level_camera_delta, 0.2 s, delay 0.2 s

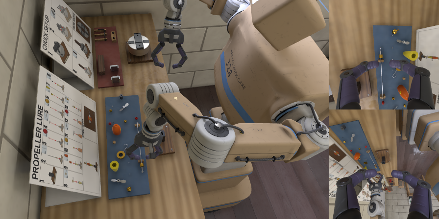R 67 704 642, -2 87 -50, 100 0 -5, 30, tips 0 -24 130, 0 23 131. L -16 851 333, -17 96 -24, -97 -21 -15, 21, tips 0 19 130, 0 -18 130. Base. Camera 944, 6 84 54, 100 -8 0

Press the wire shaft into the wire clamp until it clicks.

R500524500500500500499t500500500i500500500 L499523500500500500501t500500500i500500500 B500500500
